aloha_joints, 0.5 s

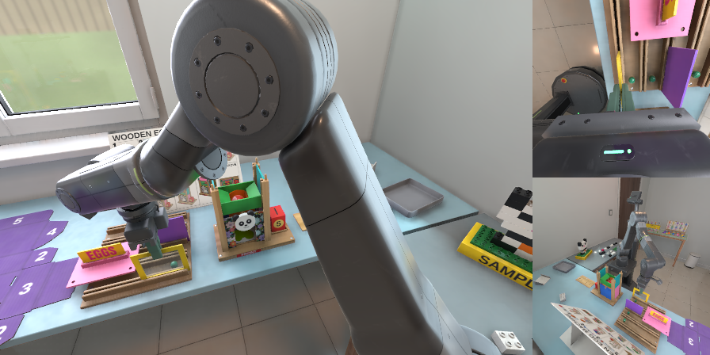R joints -51 40 72 0 68 -38, 459 390 863, 0 0 -100, 100 -1 0, 3. Torso joints 330. Base. Camera 21 242 1303, 81 -22 -54, -29 -96 -3
[-0.890, 0.704, 1.258, 0.000, 1.182, -0.671, 0.02, 0.330, 0.000, 0.000, 0.000]

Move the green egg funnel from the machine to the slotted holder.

[-0.891, 0.711, 1.265, 0.000, 1.168, -0.671, 0.17, 0.330, 0.000, 0.000, 0.000]
